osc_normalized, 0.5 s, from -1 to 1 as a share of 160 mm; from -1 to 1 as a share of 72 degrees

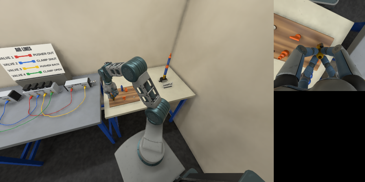R 571 48 104, 1 -1 -100, 61 79 0, 17, tips 0 -17 157, 19 0 158, 0 19 158, -17 0 157. Base. Camera 8 123 743, 58 -34 -74, -50 -86 0

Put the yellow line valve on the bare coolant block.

[-0.003, -0.031, 0.096, 0.000, 0.000, 0.000, 0.97, 0.000, 0.000, 0.000, 0.000, 0.000, 0.000, 0.000, 0.000, 0.000, 0.000, 0.000, 0.000, 0.000, 0.000, 0.000]
